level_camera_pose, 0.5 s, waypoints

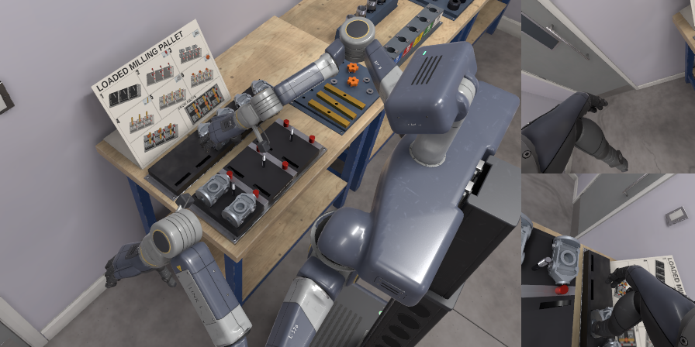R -80 1097 900, -9 94 33, -96 0 -27, 74, tips 15 2 124, 24 91 126, 6 91 126, -10 40 66, -21 39 59. L -211 944 412, 7 99 -13, 97 -10 -24, 96, tips 15 12 123, 21 -106 124, 4 -106 125, -13 -107 122, -28 -104 102. Base. Camera 1215, 3 81 59, 100 -3 0
R480774475491594533404500473074t500500500i500500500m500500500r500500500l500500500 L447736353507599487597490476096t500500500i500500500m500500500r500500500l500500500 B500500500

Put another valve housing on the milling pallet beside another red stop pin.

R471784502474594523435500424074
